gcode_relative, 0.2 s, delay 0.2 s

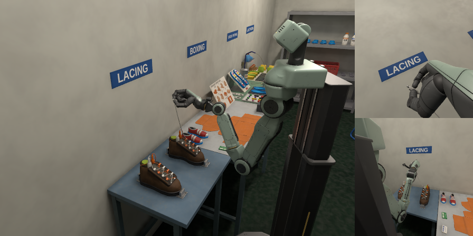R 564 -252 485, 95 22 -20, 29 -82 48, 0, tips 23 43 129, 26 67 130, 8 54 76, -13 52 67. Base. Camera 508 1066 1002, 2 -90 -43, -100 -2 -1

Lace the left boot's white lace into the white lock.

G91 G1 X15.4 Y31.3 Z-33.2 A-1.0 B3.8 C2.6 S0.0
